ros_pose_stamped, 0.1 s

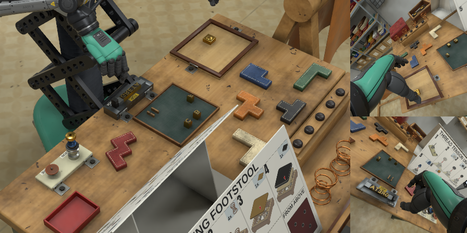R 442 -366 146, 1 0 -100, 100 -5 1, 30, tips 15 15 125, 15 79 126, 7 43 71, -10 41 64, -22 40 57. L 495 -47 240, 0 0 -100, -100 0 0, 96, tips 15 12 123, 21 -106 124, 4 -106 125, -13 -107 122, -28 -104 102. Camera 1206 -1244 1175, -38 59 -72, 83 56 2
right_pose: {position: {x: 0.4420, y: -0.3661, z: 0.1455}, orientation: {x: 0.726, y: 0.688, z: 0.004, w: 0.001}}
right_gripper: {position: 0.0304}
right_thumb: {thumb_x: 0.0150, thumb_y: 0.0155, thumb_z: 0.1247}
right_index: {index_x: 0.0147, index_y: 0.0786, index_z: 0.1255}
right_middle: {middle_x: 0.0067, middle_y: 0.0432, middle_z: 0.0712}
right_ring: {ring_x: -0.0097, ring_y: 0.0405, ring_z: 0.0637}
right_little: {little_x: -0.0218, little_y: 0.0396, little_z: 0.0572}
left_pose: {position: {x: 0.4948, y: -0.0472, z: 0.2396}, orientation: {x: 0.707, y: -0.707, z: 0.000, w: 0.000}}
left_gripper: {position: 0.0960}
left_thumb: {thumb_x: 0.0151, thumb_y: 0.0120, thumb_z: 0.1231}
left_index: {index_x: 0.0211, index_y: -0.1057, index_z: 0.1242}
left_middle: {middle_x: 0.0040, middle_y: -0.1062, middle_z: 0.1253}
left_ring: {ring_x: -0.0125, ring_y: -0.1069, ring_z: 0.1216}
left_little: {little_x: -0.0281, little_y: -0.1044, little_z: 0.1022}

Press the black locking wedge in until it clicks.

right_pose: {position: {x: 0.4426, y: -0.3665, z: 0.1658}, orientation: {x: 0.726, y: 0.687, z: 0.002, w: -0.001}}
right_gripper: {position: 0.0315}
right_thumb: {thumb_x: 0.0151, thumb_y: 0.0144, thumb_z: 0.1247}
right_index: {index_x: 0.0147, index_y: 0.0793, index_z: 0.1255}
right_middle: {middle_x: 0.0066, middle_y: 0.0435, middle_z: 0.0738}
right_ring: {ring_x: -0.0097, ring_y: 0.0403, ring_z: 0.0654}
right_little: {little_x: -0.0216, little_y: 0.0396, little_z: 0.0583}
left_pose: {position: {x: 0.4949, y: -0.0474, z: 0.2397}, orientation: {x: 0.707, y: -0.707, z: 0.000, w: 0.000}}
